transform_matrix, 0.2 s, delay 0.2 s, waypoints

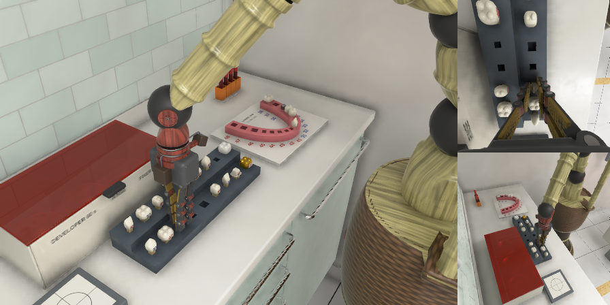R 498 326 54, 0 0 -100, -100 2 0, 15. Camera 30 828 710, 45 -68 -58, -83 -56 0
matrix: -0.021 -1.000 0.004 0.498 -1.000 0.021 0.004 0.326 -0.004 -0.004 -1.000 0.054; gripper: 0.015

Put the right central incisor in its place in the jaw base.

matrix: -0.021 -1.000 0.002 0.496 -1.000 0.021 0.002 0.307 -0.002 -0.002 -1.000 0.117; gripper: 0.000
